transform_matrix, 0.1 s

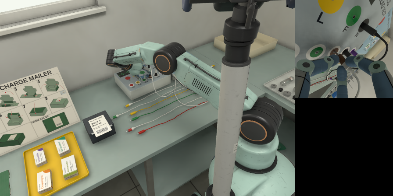R 626 37 110, 1 -77 -64, 7 -64 76, 11, tips 0 -18 147, 11 6 145, -10 2 144. Base. Camera -252 528 785, 67 -36 -65, -52 -85 -6
matrix: 0.997 0.070 0.012 0.626 0.054 -0.642 -0.765 0.037 -0.046 0.764 -0.644 0.110; gripper: 0.011; thumb: 0.000 -0.018 0.147; index: 0.011 0.006 0.145; middle: -0.010 0.002 0.144
base: 0.000 0.000 0.000

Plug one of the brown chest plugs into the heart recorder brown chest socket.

matrix: 0.997 0.071 0.011 0.626 0.055 -0.643 -0.764 0.037 -0.047 0.763 -0.645 0.113; gripper: 0.000; thumb: 0.000 -0.018 0.146; index: -0.002 0.001 0.138; middle: 0.003 0.001 0.137
